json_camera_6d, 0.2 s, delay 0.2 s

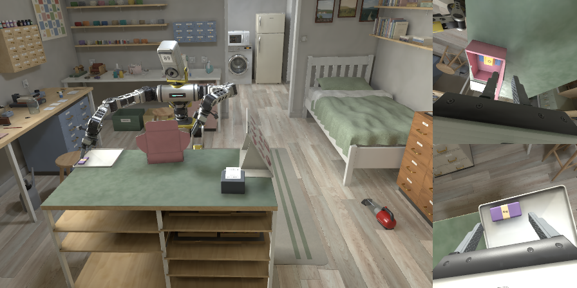R -800 51 1866, -41 81 41, 5 -43 90, 97. L -133 -77 1785, -47 81 34, 12 44 -89, 30. Base. Camera 1704, -3 -91 -42
{"right": {"position": [-0.800, 0.051, 1.866], "rotation": [-0.909, -0.394, -0.135, 0.051, -0.426, 0.903], "gripper": 0.097}, "left": {"position": [-0.133, -0.077, 1.785], "rotation": [0.874, 0.379, 0.305, 0.118, 0.444, -0.888], "gripper": 0.030}, "base": [0.000, 0.000, 0.000]}

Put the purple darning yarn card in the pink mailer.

{"right": {"position": [-0.807, 0.063, 1.872], "rotation": [-0.909, -0.391, -0.142, 0.042, -0.424, 0.905], "gripper": 0.094}, "left": {"position": [-0.133, -0.077, 1.785], "rotation": [0.874, 0.379, 0.305, 0.117, 0.444, -0.888], "gripper": 0.030}, "base": [0.000, 0.000, 0.000]}
